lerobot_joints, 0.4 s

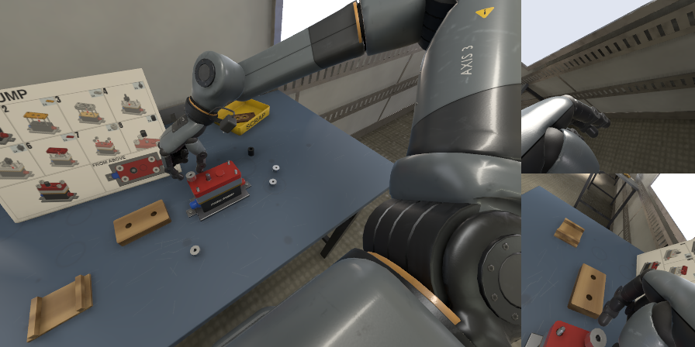R joints 124 73 -129 112 -28 35 123, 475 -60 945, -1 0 -100, 24 97 0, 16, tips 16 24 123, 25 68 125, 6 44 72, -13 40 63. L joints -35 59 64 135 61 -101 45, 313 566 1011, 0 1 -100, -70 -71 -1, 96, tips 17 13 122, 29 -106 123, 6 -107 125, -18 -107 121. Torso joints 532. Base. Camera 118 -41 1285, 57 -35 -74, -52 -85 0
{"right_j1.pos": 123.9, "right_j2.pos": 73.4, "right_j3.pos": -128.8, "right_j4.pos": 112.2, "right_j5.pos": -28.2, "right_j6.pos": 35.4, "right_j7.pos": 123.1, "right_grip.pos": 16, "right_thumb_x.pos": 16.4, "right_thumb_y.pos": 23.7, "right_thumb_z.pos": 123.2, "right_index_x.pos": 25.5, "right_index_y.pos": 68.3, "right_index_z.pos": 125.0, "right_middle_x.pos": 5.6, "right_middle_y.pos": 43.6, "right_middle_z.pos": 72.3, "right_ring_x.pos": -13.2, "right_ring_y.pos": 40.4, "right_ring_z.pos": 63.4, "left_j1.pos": -35.3, "left_j2.pos": 59.4, "left_j3.pos": 64.4, "left_j4.pos": 134.5, "left_j5.pos": 60.6, "left_j6.pos": -101.0, "left_j7.pos": 44.6, "left_grip.pos": 100, "left_thumb_x.pos": 16.9, "left_thumb_y.pos": 12.7, "left_thumb_z.pos": 122.0, "left_index_x.pos": 29.1, "left_index_y.pos": -106.0, "left_index_z.pos": 123.5, "left_middle_x.pos": 5.6, "left_middle_y.pos": -106.9, "left_middle_z.pos": 124.6, "left_ring_x.pos": -18.0, "left_ring_y.pos": -107.0, "left_ring_z.pos": 121.0, "t1.pos": 531.5, "forward.pos": 0.0, "left.pos": 0.0, "turn_left.pos": 0.0}

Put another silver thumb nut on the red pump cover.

{"right_j1.pos": 121.6, "right_j2.pos": 75.3, "right_j3.pos": -123.0, "right_j4.pos": 106.8, "right_j5.pos": -25.0, "right_j6.pos": 51.5, "right_j7.pos": 108.4, "right_grip.pos": 17, "right_thumb_x.pos": 16.6, "right_thumb_y.pos": 24.1, "right_thumb_z.pos": 123.2, "right_index_x.pos": 25.4, "right_index_y.pos": 69.2, "right_index_z.pos": 125.0, "right_middle_x.pos": 5.6, "right_middle_y.pos": 43.6, "right_middle_z.pos": 74.1, "right_ring_x.pos": -13.3, "right_ring_y.pos": 40.2, "right_ring_z.pos": 65.6, "left_j1.pos": -35.3, "left_j2.pos": 59.6, "left_j3.pos": 64.3, "left_j4.pos": 134.5, "left_j5.pos": 60.6, "left_j6.pos": -101.0, "left_j7.pos": 44.7, "left_grip.pos": 100, "left_thumb_x.pos": 16.9, "left_thumb_y.pos": 12.7, "left_thumb_z.pos": 122.0, "left_index_x.pos": 29.1, "left_index_y.pos": -106.0, "left_index_z.pos": 123.5, "left_middle_x.pos": 5.6, "left_middle_y.pos": -106.9, "left_middle_z.pos": 124.6, "left_ring_x.pos": -18.0, "left_ring_y.pos": -107.0, "left_ring_z.pos": 121.0, "t1.pos": 531.4, "forward.pos": 0.0, "left.pos": 0.1, "turn_left.pos": 0.0}
